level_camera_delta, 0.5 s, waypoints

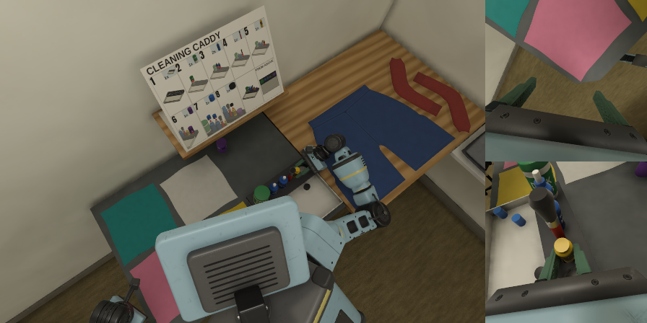R 236 1150 455, -63 70 -33, -46 -1 89, 27. L -331 1026 -69, 0 100 0, 85 0 -52, 110. Base. Camera 1210, 0 92 40, 100 0 0

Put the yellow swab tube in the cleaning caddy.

R500500500500500500513 L500500500 B500500500
